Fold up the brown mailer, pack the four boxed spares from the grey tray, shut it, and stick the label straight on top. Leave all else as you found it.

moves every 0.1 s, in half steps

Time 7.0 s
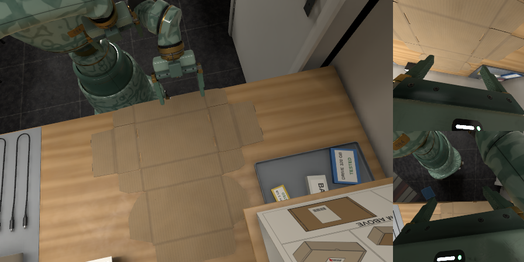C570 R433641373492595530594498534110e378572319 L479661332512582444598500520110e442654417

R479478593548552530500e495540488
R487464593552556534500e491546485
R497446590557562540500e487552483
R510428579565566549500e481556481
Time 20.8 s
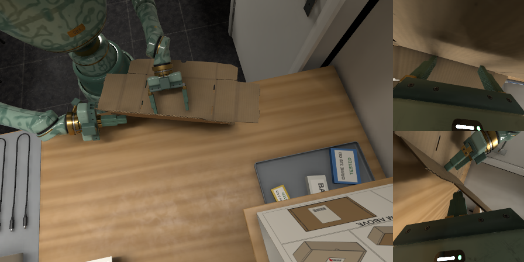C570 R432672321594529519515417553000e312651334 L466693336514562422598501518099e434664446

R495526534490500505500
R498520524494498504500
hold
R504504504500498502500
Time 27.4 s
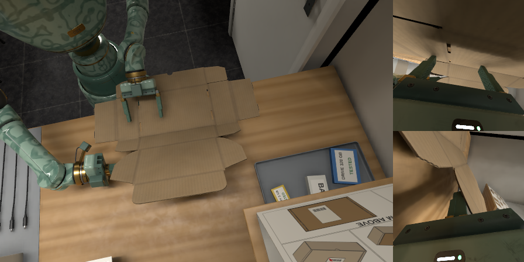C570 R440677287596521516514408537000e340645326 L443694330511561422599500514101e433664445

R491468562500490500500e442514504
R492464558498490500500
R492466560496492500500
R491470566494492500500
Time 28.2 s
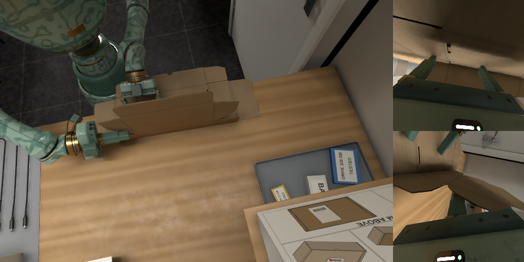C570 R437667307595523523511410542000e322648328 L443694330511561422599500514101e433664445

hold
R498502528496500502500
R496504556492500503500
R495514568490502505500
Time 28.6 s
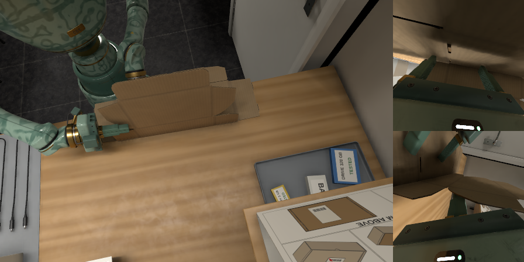C570 R436668314594525521513412546000e319648329 L443694330511561422599500514101e433664445

R497522564486502505500
R498524554486502505500
R499526544488502505500
R497526538488500505500
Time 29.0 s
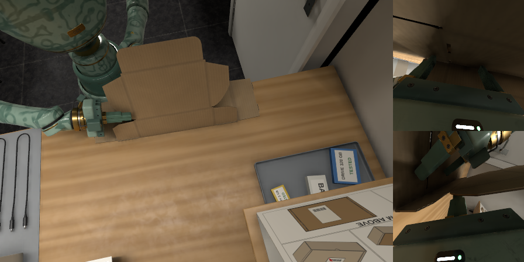C570 R436672324594529517516417554000e314650332 L443694330511561422599500514101e433664445

R497528536488500505500
R499518520
hold
hold
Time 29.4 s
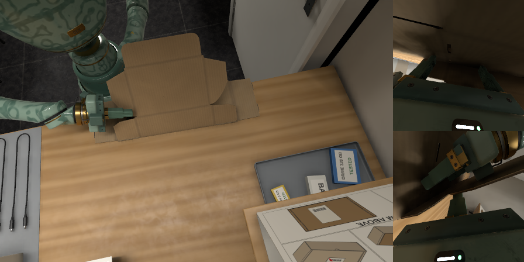C570 R435675328593532515518421558000e313651334 L443694330511561422599500514101e433664445

R511484467512498499500
R519466431523496494500
R521464407523496492500
R519472405521498492500
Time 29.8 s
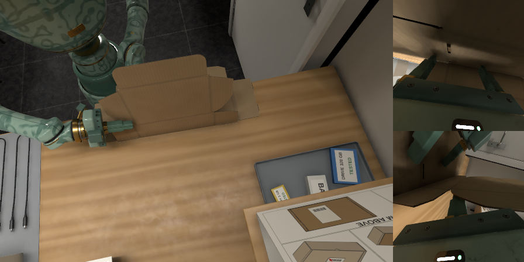C570 R439670313594526521513412547000e319648329 L443694330511561422599500514101e433664445

R517484403517502493500
R511496405512506497500
R486504417508506499500
R461510433504506500500
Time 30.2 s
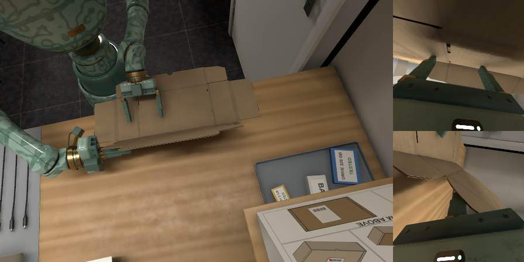C570 R438669294596521521512408538000e328646325 L443694330511561422599500514101e433664445

R445510456499508508500
R442508476497510518500
R450504492492512525500
R460504503490514529500
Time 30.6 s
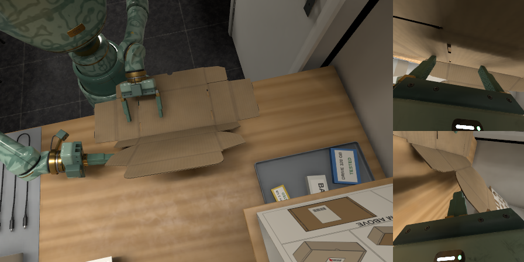C570 R426670290593536512528413541000e317642322 L443694330511561422599500514101e433664445

R467504514490514531500
R472502522490514531500 L502512502504500500497
R483502537489512533500 L504494504504498500497
R494502554491510533500 L507474511504498500490
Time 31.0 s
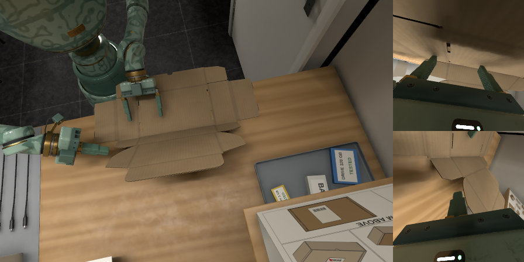C570 R422671297582557500552426543000e307632316 L443693331511562423599500514088e432664445

R501502562489510533500 L518472527502496502500
R505502567489512533510 L528486550504494502488
R513504561489512533508 L536498561504492502500
R526506556489512533514 L539502563502492502488
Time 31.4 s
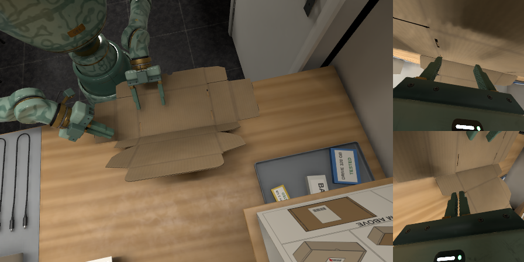C570 R423672311565575488571445543006e313634316 L449690341514564424598501519065e434664453

R544510549489512535500 L541506565502492502500
R559510545489510535532 L539506565502492502487
R567510543489510535500 L539504565502492502500
R571510541489510533518 L539504565504492504488
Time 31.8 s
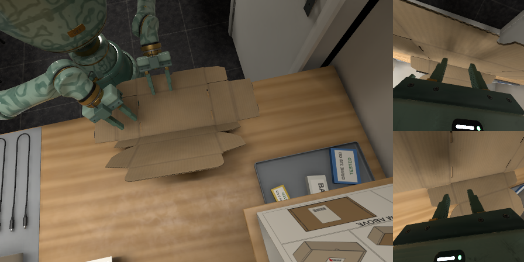C570 R436674320543588477586468540056e339638318 L458691356517565426597503525040e437662466

R571512541489510533500 L537506565504492502500
R567514537489510533521 L537506565502492502488
R560524531490508529500 L537504565502492502500
R551538522492504523521 L537504565502492502488
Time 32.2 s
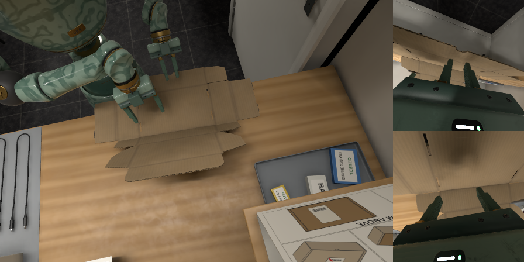C570 R449678327522593469593490536081e367634329 L465691368520567428595504530027e441657479

R539556509495500516500 L539504565502492502500
R532566500497498510500 L537506563504492502493
R518560497500496506500 L529518544502492502500
R504544498 L520528522500496502494
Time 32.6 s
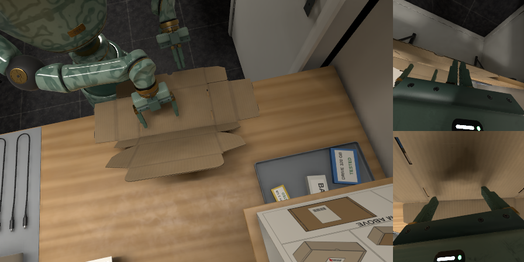C570 R456692328513593467593501537102e378632339 L474694382523568431593505536000e443651489

R494532498 L512536501502498500500
R486522495500498498500 L507542486
R479516492500496500503 L506538476
R473514492500494502500e474510478 L508534469
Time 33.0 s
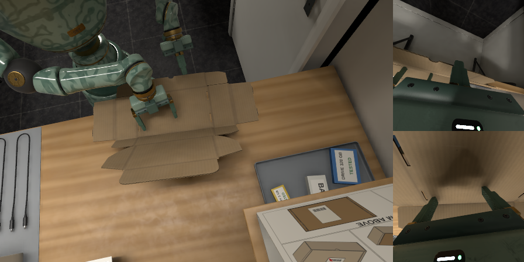C570 R454694327515593466592499539105e375634338 L476702379523569431593505536000e443653486

R478514494502494504500 L511532467500500500500
R488514499502496504500 L510532469
L508518479
hold
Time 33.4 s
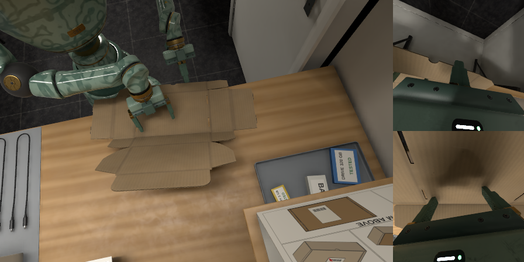C570 R452694326516593466592499539105e373634335 L477707374523569431593505536000e444655480

hold
R496514504502488504500
R494514506502480504500
R493514508504478504500
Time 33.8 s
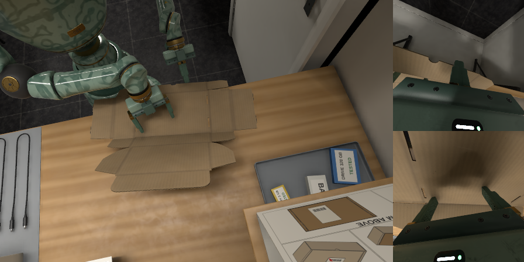C570 R452694326518593467589499546105e372634334 L477707374523569431593505536000e444655480

R494514506502478504500
R494514506502484504500
hold
L500500496
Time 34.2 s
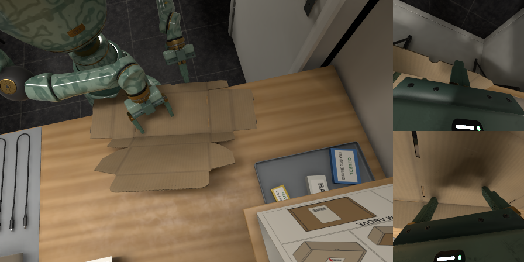C570 R452694326521593469585499552105e370634333 L477707374523569431593505536000e444656480

hold
L498498500
L493478518
L487458537500500500512
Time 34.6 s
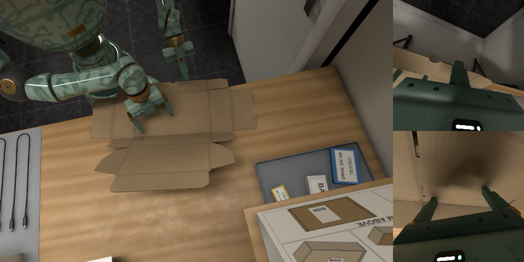C570 R452694327520593469585499553105e370634333 L476704377523569431593505537000e444655482

L485442541
L494434526500502500507
L517450487504506500500
L538470451508512499505
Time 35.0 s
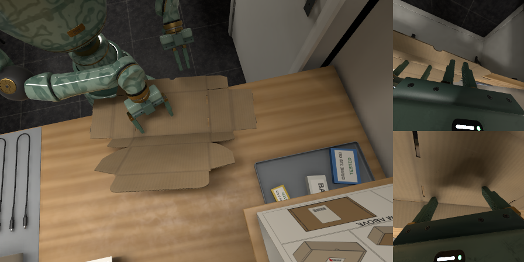C570 R452694327520593469585499553105e370634333 L478693378521570432594504534023e447651488

R496514502 L552486428510516499500
L556492420510516499505
L560492416510518499500
L560494418510518501505
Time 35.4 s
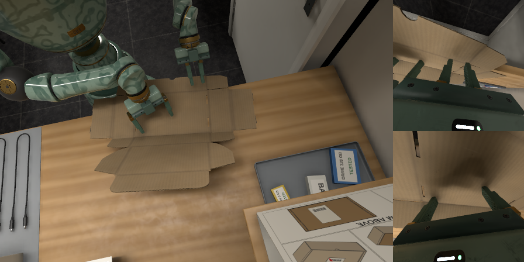C570 R452694327520593469585499553105e370634333 L491691361514575435598501522033e463650469

L560494418510516501500
L558494418508516499505
L560494416510518499500
L556496422510516499500
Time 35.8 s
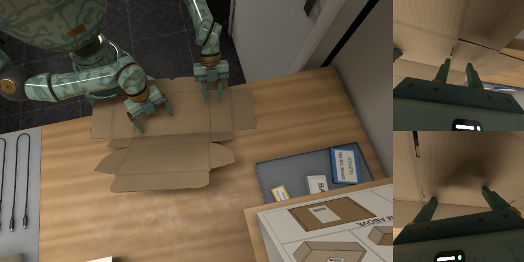C570 R452694327520593469585499553105e370634333 L504690343505579439600500510038e473645446

L543504439506512498500
L527514462504508498500
L513524483
L502530496500500500503
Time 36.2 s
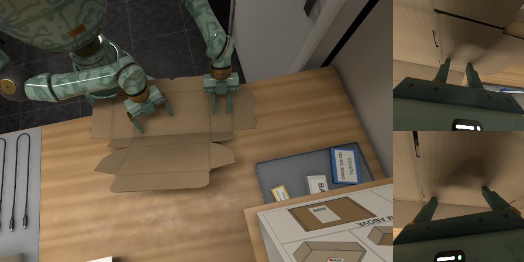C570 R452694327520593469585499553105e370634333 L509693336503581441600500505038e474640432

R496510502500494504500 L497522508500496500500
R496508502500488504500 L493518518502492500500
R498508502502486504500 L492518525504490500500
R498508502500488504500 L492518529504490500500
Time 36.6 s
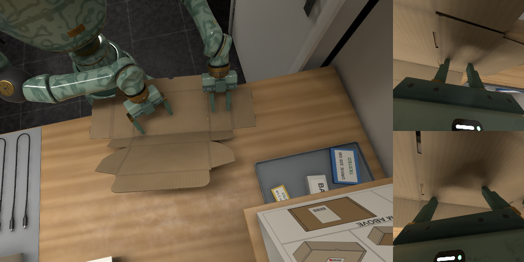C570 R452694327522593471581499559105e369634332 L509693338507580440599500511040e474642435

R498508502500490504500 L492518529504490500500
R498508500500488504500 L490518529504490500500
R498508498500488502500 L490518529506490500500
R498508498498490502500 L490518529506490500500
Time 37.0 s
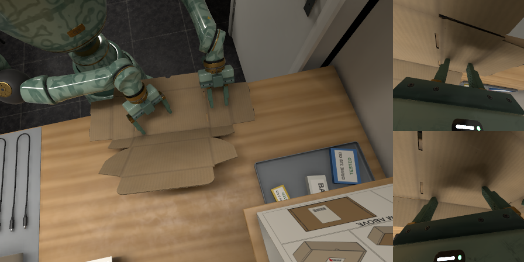C570 R452694327524593473576499565105e368634331 L508693342511579440598500518040e473644441

L492518521
hold
hold
R503510492500496504500 L497516514506496500500
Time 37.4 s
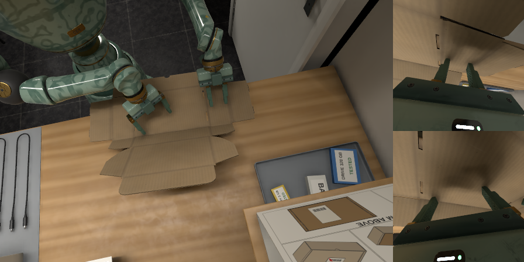C570 R452694328525593474574499567105e367634330 L507693343513579440598500521040e472645443

R505512488500492504500 L497514518506492502500
R505512484498490502500 L497514520506490502500
R505512484498490502500 L497514518506490500500
R503512490498494502500
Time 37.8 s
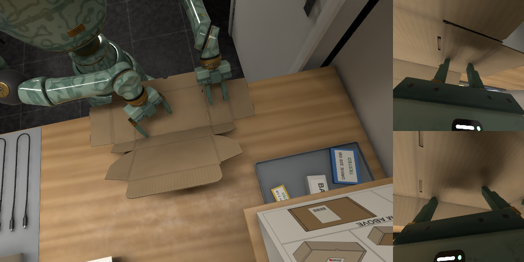C570 R453694326527593476569499573105e368633329 L507693346517580442596500529041e471646445

hold
hold
R498514494 L497490508
L493468514504500500494
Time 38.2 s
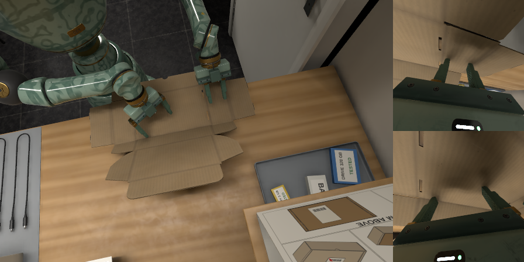C570 R453694326527593476568499573105e367633329 L506691347517580443596500529041e472646446

L478468528498498500500
R500516496 L458490551494496502488
L445502566490496501500
L443508570488496501494
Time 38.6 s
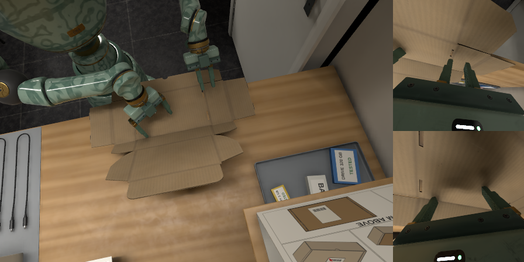C570 R453694326527593476568499573105e367633329 L497688359519577439595501531022e470647459

L442510572488494501500e459510593
L438512574490494501493e451506593
L440510572490496499500
L443510570490496499494
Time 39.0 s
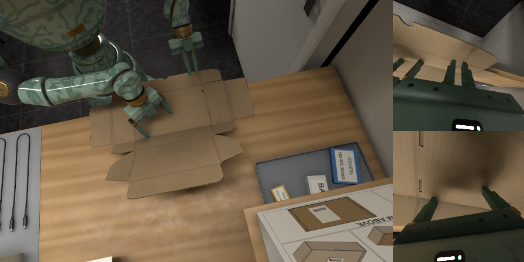C570 R453694326527593476568499573105e367633329 L483690375521572434594503534007e460648479

L447514562490496499500
L456522549492496499493
L476538520
L496548494498498500500
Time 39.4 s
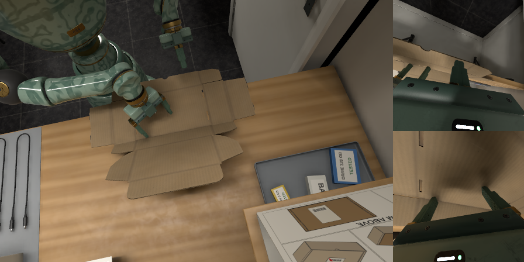C570 R453694326527593476568499573105e367633329 L476697382523569431593504536000e450647491

L508546477
L510540471
L511534467
R498516498 L511530465
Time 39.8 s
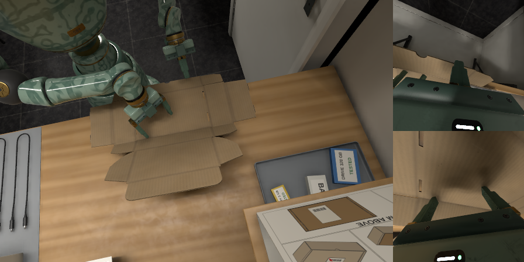C570 R454694325528593475569499572104e368633329 L478705377524569432593504537000e449652484

L506518474
hold
hold
hold
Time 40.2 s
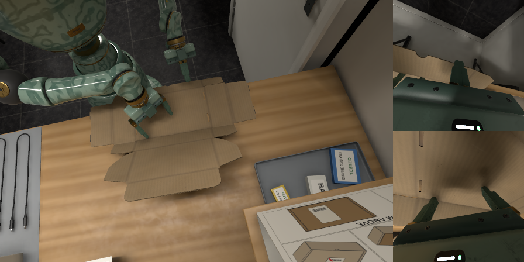C570 R454694325527593475569499572104e368633329 L478707375524569432593504537000e449653481

L497490512
L494482530498502502500
L493490534494504498500
L496498526486506493500
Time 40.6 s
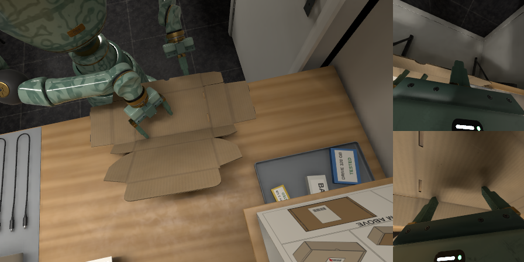C570 R454694325528593475569499572104e368633329 L477704380523566429594504535000e449650487

L499502514479508490500
L502508506475510488500
L504512504473512486500
L504512504471512486500
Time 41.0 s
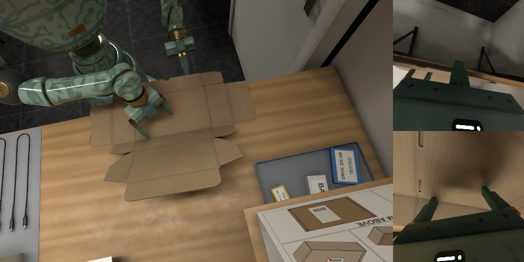C570 R454694325527593475569499572104e368633329 L478706382523549416596501526000e448648491

L502512504471512486500
L500510504473512488500
L500506502482508493500
hold
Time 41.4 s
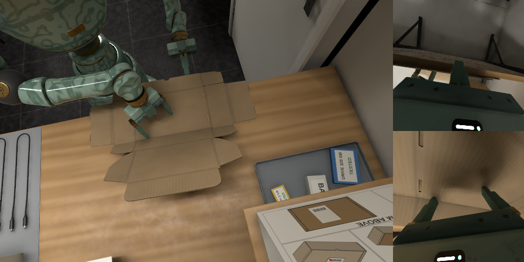C570 R454694325527593475569499572104e367633329 L478708383520533408598497520000e448649490

L500500500
hold
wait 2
R496502502500500504500 L503500488502498500500
R496490502500506504500 L506502476504498502500
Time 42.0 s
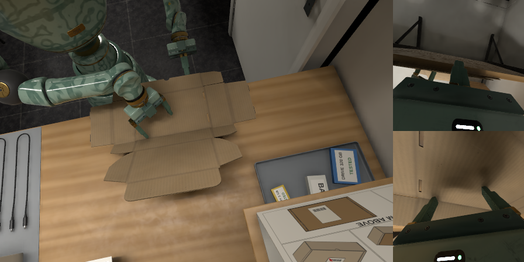C570 R454694325527593475569499572104e368633329 L478708383520534408598497520000e447649489

R498488500500518502500 L506500472504498502500
R498494504500528500500 L506500476504500502500
R496500506500534500500 L504500476506500502500
R498500504500534500500e519498515 L504502474506498502500
